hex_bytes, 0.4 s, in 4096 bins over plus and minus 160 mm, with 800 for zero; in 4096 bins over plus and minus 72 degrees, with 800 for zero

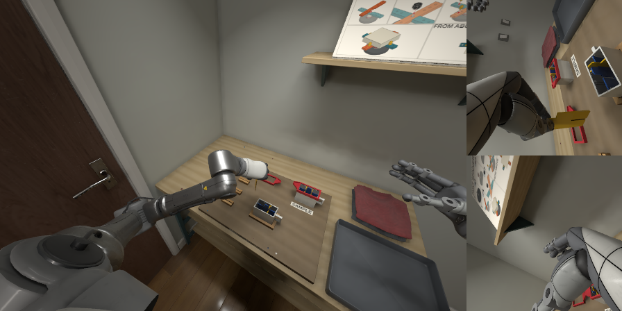R 405 272 255, -82 -12 56, 55 7 83, 104, tips 9 -10 133, 25 112 135, 7 113 135, -11 113 131. L 100 476 475, 15 73 66, -99 7 16, 0, tips 17 -44 134, 18 -58 135, 7 -48 69, -11 -46 61. Base. Camera 1472, 0 62 79, 100 0 0

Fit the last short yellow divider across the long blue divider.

8007FF804800800800000800800800800800800800800800800800800A2167663B9B485D9C6FFF800800800800800800800800800800800800800800800
